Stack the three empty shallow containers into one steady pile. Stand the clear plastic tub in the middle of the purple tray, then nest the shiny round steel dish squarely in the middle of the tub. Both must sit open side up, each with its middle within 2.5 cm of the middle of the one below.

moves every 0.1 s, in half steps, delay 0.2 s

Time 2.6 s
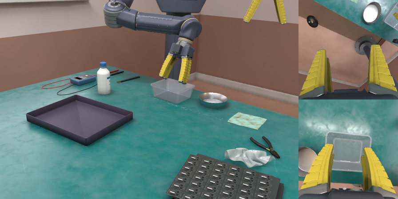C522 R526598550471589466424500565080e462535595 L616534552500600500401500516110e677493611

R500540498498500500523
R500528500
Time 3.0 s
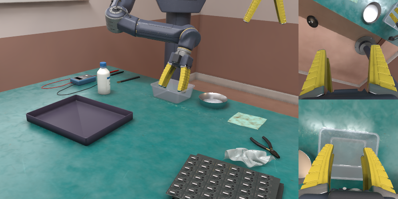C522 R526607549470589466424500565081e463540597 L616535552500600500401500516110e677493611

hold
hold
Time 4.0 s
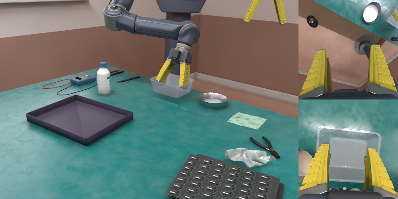C522 R524598548471589465424500565097e460535595 L616534552500600500401500516110e677493611

R421474447500498500500
R416478440500496500500
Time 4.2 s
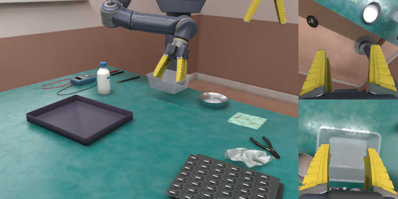C522 R518594544471589465423500564097e455532595 L616534553500600500401500516110e677493611

R411486439500496500500
R409490438498496500500
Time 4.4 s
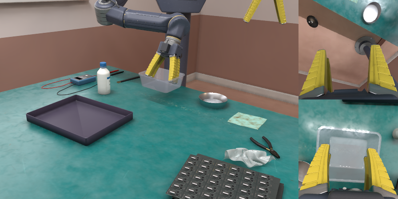C522 R509592538471589465422500563097e449530596 L616534553500600500401500516110e677493611

R409496438498496500500
R409496438500496500500
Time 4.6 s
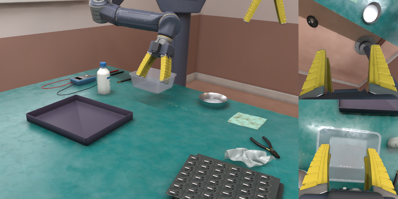C522 R499591531472589465422500562097e444528598 L616534552500600500401500516110e677493611

R407498438500496500500
R407498438498496500500
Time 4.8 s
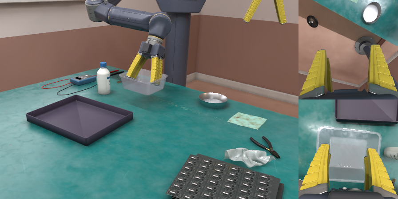C522 R490590524472589465421499561097e440527599 L616534553500600500401500516110e677493611

R409500438498496500500
R411500437498496500500
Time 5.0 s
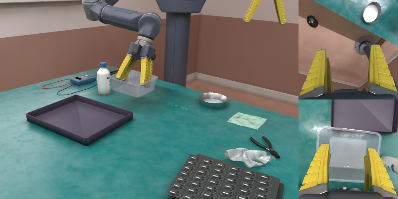C522 R480590518473589464420499560097e436526600 L616534553500600500401500516110e677493611

R411502439498494500500
R414504441
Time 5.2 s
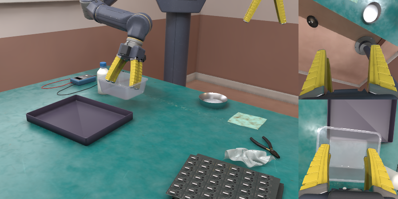C522 R470590511473589464419499559097e435525601 L616534552500600500401500516110e677493611

R416506444
R421510447498498500500
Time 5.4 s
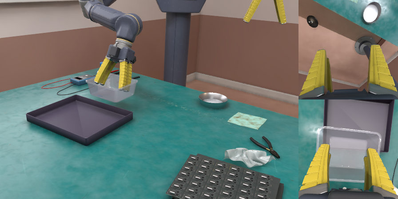C522 R461591505474589463418499557097e435524600 L616534553500600500401500516110e677493611

R428512450e517490486
R437514454498498500500
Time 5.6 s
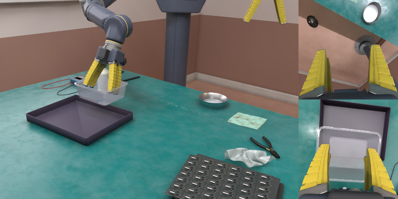C522 R452592499474589463418500557097e436524599 L616534552500600500401500516110e677493611

R451510463498498500500
R469508478
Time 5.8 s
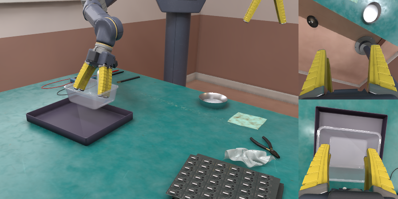C522 R445593494474589463417500556097e439522597 L616534552500600500401500516110e677493611

R483504489
R495502495
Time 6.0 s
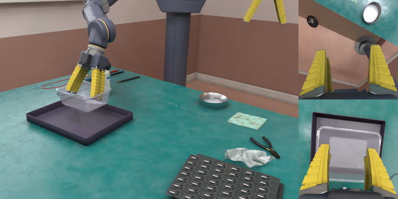C522 R441594491475589463417500556097e441522596 L616534552500600500401500516110e677493611

R502502498500500500500
hold
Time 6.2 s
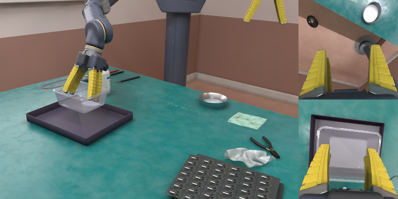C522 R440594491474589462417500556097e442522596 L616534552500600500401500516110e677493611

hold
hold
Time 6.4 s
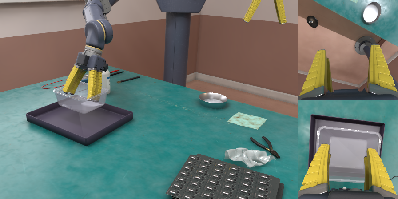C522 R441594491475589463417500556097e442522596 L616534552500600500401500516110e677493611

R496516499
R493532497
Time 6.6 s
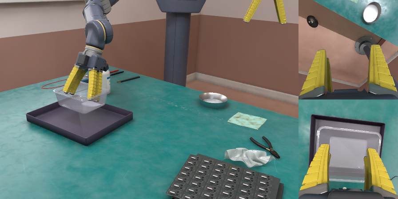C522 R441594491475589462417500556097e442522596 L616534552500600500401500516110e677493611

R496546499
R496546499
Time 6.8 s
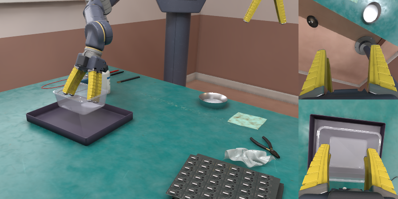C522 R440597490475589463417500556097e444523595 L616534552500600500401500516110e677493611

R498540500
R498528498498500500490
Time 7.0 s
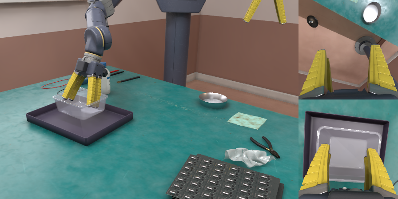C522 R440603490475589463417500556097e448526595 L616534553500600500401500516110e677493611

R500518500500498500490
R500510500500500500490
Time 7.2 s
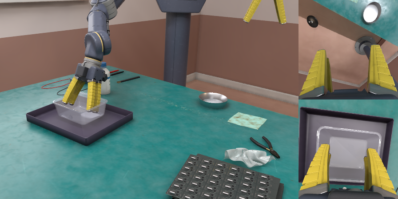C522 R439606490475589462417500556097e450527595 L616534552500600500401500516110e677493611

hold
R502502500500500500490
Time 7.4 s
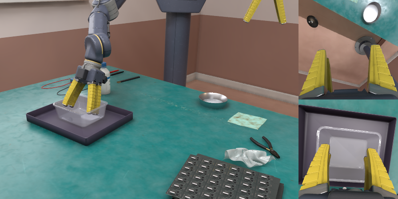C522 R439607490475589462417500556094e451527594 L616534552500600500401500516110e677493611

R502500500500500500490
hold
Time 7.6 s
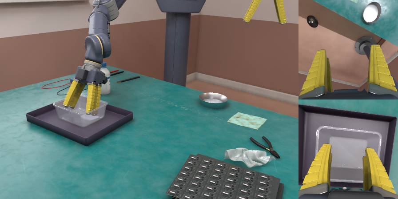C522 R439607490475589462417500556090e451527594 L616534552500600500401500516110e677493611

hold
hold
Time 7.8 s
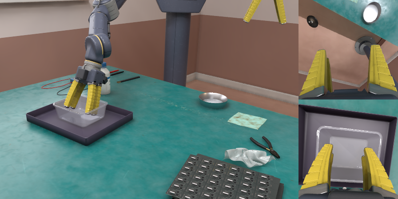C522 R440607490475589462417500556080e451527594 L616534552500600500401500516110e677493611

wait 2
R500480500
R500458502
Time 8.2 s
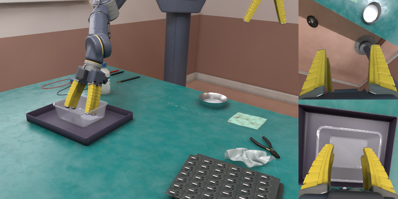C522 R440607490475589462417500556080e451527594 L616534552500600500401500516110e677493611

R505440503500498500500
R518438506500496500464e455472508
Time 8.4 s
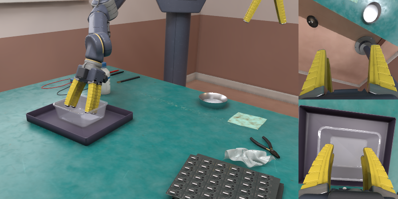C522 R440603490475589462417500556080e447526595 L616535552500600500401500516110e677493611

R541444512502494500500
R563456519502492500500
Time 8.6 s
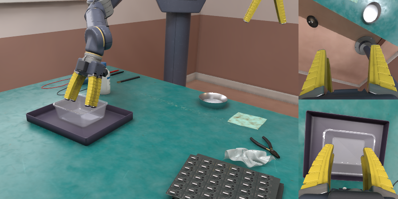C522 R441596491475589462416500555080e442523596 L616535552500600500401500516110e677493611

R585472527502488500500
R595482531504486499500
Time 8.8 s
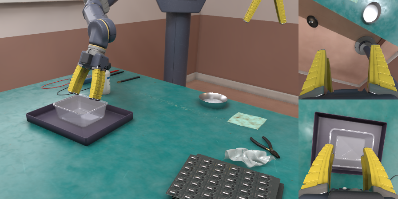C522 R448591493476589461415500552079e439522597 L616534553500600500401500516110e677493611

R601488534504484499500
R606488535503484497500e505500497
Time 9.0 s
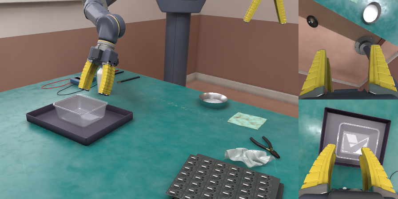C522 R457589496478589461412499548057e438522598 L616534553500600500401500516110e677493611

R606492535503484497500e513498493
R608494534504484499500
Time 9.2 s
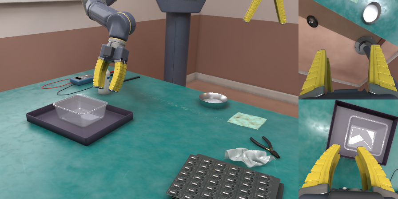C522 R468588500481590460410499543045e438522598 L616535552500600500401500516110e677493611

R608500534504482499500
R608500534504482499500
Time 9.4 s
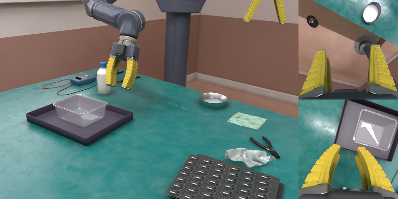C522 R479587503483590460407499537045e440522597 L616534552500600500401500516110e677493611

R606502535504482499500
R608502534504482499500
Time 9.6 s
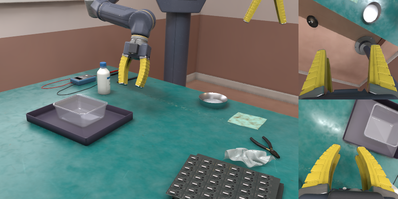C522 R490587507486591460405499531045e443524596 L616534553500600500401500516110e677493611

R603502533503482497500
R606500535502482498500e544502484
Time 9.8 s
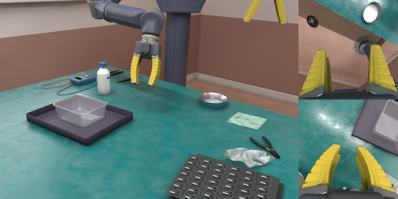C522 R501587511489591460403499525045e447525595 L616535552500600500401500516110e677493611

R606500535502482500500
R606498535504482499500
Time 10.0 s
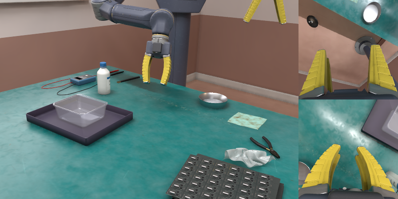C522 R512587514492591460402499518045e451525593 L616534552500600500401500516110e677493611

R604502535504482499500
R604504535502482500500
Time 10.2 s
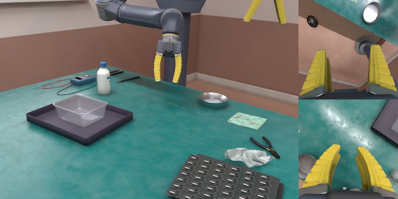C522 R524587518495592461401499512045e457526592 L616535552500600500401500516110e677493611

R601510532502484500500
R597516530502488500500
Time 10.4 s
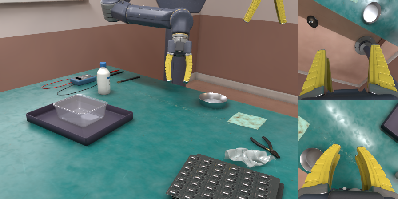C522 R534587522497592461400499505045e463527591 L616534552500600500401500516110e677493611

R588526528502490500500
R584532527502492498500
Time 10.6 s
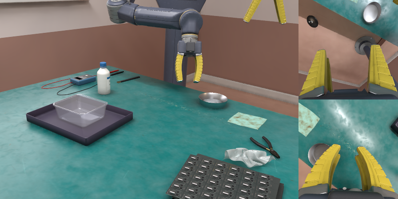C522 R545589525499592462400499501045e470528590 L616534552500600500401500516110e677493611

R582536528502494498500
R577536526500494500500e562516505
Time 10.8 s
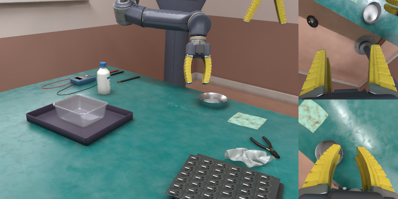C522 R554592528501593462400500498045e477531590 L616534552500600500401500516110e677493611

R562530522
R544520515500498498500
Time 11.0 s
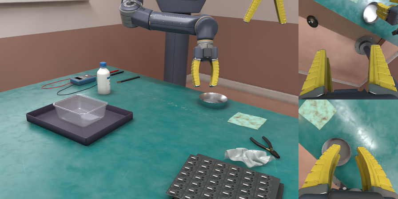C522 R562596531501593463400500496045e484533591 L616534552500600500401500516110e677493611

R526512509500498498500
R511504504500498500500
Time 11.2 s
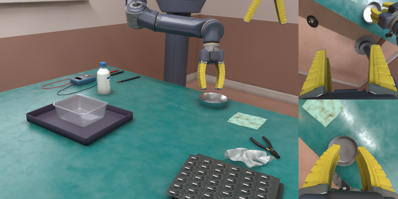C522 R567599532502593463400500495045e488534591 L616534552500600500401500516110e677493611

hold
R500500500
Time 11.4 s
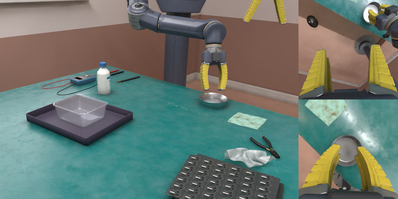C522 R568599533502593463400500494045e490534592 L616534552500600500401500516110e677493611

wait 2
R502516498
R503532495
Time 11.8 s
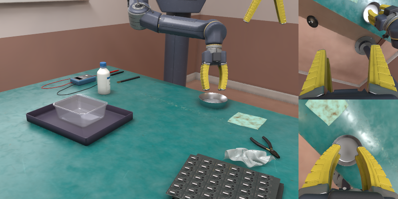C522 R568599533502593463400500494045e490534592 L616534552500600500401500516110e677493611

R503546495
R501546494
